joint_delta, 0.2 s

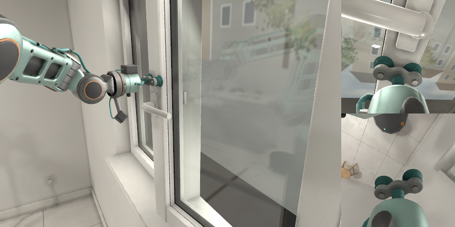R joints 170 -1 55 65 -24 -110 78, 315 38 1636, 0 0 -100, 0 100 0, 40. L joints 149 2 -100 117 -53 36 1, 308 731 1538, 59 81 -2, -81 59 0, 40. Torso joints 845. Camera 563 81 1651, -30 91 -29, 95 30 -2

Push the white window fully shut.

R500500500500500499500500 L501540524448503518508500
